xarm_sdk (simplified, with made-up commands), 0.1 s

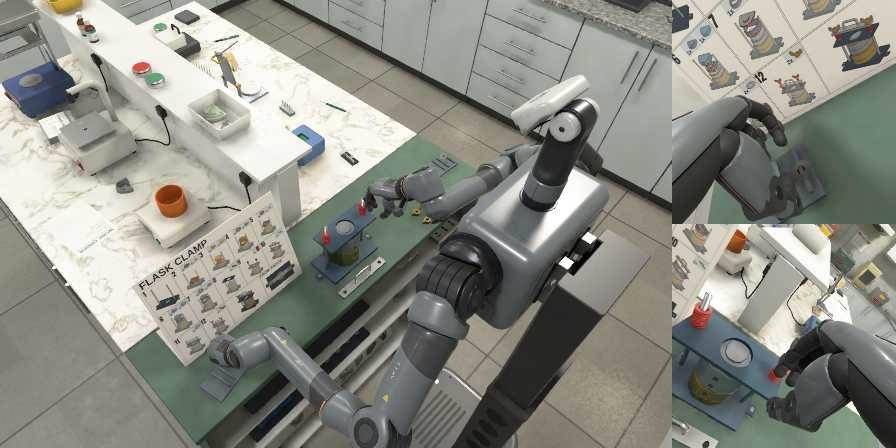R 436 -14 1120, 9 1 -100, 100 3 9, 22, tips 17 27 123, 25 67 125, 6 66 125, -13 41 65. L 446 511 945, 0 0 -100, -98 -21 0, 17, tips 17 -23 107, 26 -70 109, 6 -44 75, -13 -40 67. Base. Camera -144 700 2180, 46 -44 -78, -69 -72 0
right.set_servo_cartesian([435.8, -14.4, 1120.1, 174.6, -0.3, 91.7])
right.set_gripper_position(199)
right.move_thumb(16.8, 27.3, 123.0)
right.move_index(25.3, 66.5, 124.6)
right.move_middle(5.6, 66.1, 124.7)
right.move_ring(-13.2, 40.7, 65.4)
left.set_servo_cartesian([445.7, 511.2, 944.6, 180.0, -0.1, -77.6])
left.set_gripper_position(153)
left.move_thumb(17.4, -23.0, 107.3)
left.move_index(26.1, -70.0, 108.7)
left.move_middle(5.6, -43.5, 74.9)
left.move_ring(-13.1, -40.3, 66.7)
base.move(0.0, 0.0, 0.0)

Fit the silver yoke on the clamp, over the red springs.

right.set_servo_cartesian([419.8, 9.4, 1076.6, 171.7, -0.1, 91.6])
right.set_gripper_position(196)
right.move_thumb(16.9, 27.8, 123.0)
right.move_index(25.3, 66.9, 124.6)
right.move_middle(5.6, 65.4, 124.0)
right.move_ring(-13.3, 40.7, 65.8)
left.set_servo_cartesian([446.3, 511.8, 944.1, 179.9, -0.1, -77.6])
left.set_gripper_position(154)
left.move_thumb(17.4, -22.8, 107.4)
left.move_index(25.9, -69.3, 108.6)
left.move_middle(5.6, -43.5, 74.7)
left.move_ring(-13.1, -40.3, 66.3)
